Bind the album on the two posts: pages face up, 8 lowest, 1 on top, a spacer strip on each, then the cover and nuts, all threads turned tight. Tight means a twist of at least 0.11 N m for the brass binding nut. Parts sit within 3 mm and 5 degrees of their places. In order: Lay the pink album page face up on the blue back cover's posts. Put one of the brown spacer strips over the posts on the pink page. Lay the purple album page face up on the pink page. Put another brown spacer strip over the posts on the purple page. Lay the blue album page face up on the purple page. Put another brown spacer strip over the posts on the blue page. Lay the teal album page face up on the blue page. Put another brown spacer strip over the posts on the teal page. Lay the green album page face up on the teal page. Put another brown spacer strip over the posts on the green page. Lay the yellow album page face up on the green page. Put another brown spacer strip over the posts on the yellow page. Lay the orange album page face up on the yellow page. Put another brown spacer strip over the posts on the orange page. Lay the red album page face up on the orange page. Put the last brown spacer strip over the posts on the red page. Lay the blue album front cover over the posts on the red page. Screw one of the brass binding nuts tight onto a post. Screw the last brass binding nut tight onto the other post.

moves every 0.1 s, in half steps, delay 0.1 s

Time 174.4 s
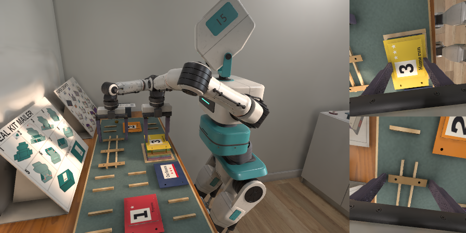C520 R425623488500600500597500524118e472560546 L482611466500600500597500524084e515526401

hold
L500500500
hold
R500500500500500500494
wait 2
L500506500
L500516500
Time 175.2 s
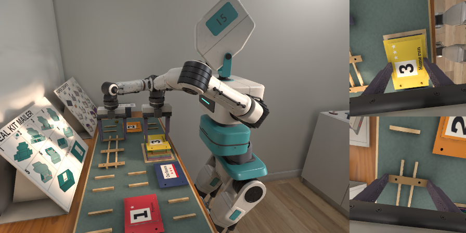C520 R425623488500600500597500524105e472560546 L482611466500600500597500524084e515525402

L500524500
L500524500
L500522500
L500518500504500501510
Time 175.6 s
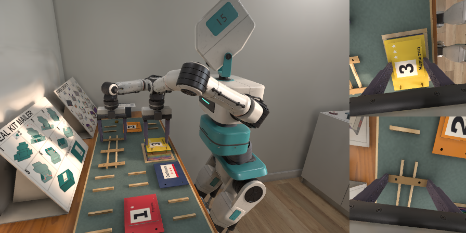C520 R425623488500600500597500524105e472560546 L482615466500600499597500524084e514526403

L500514500
hold
hold
hold
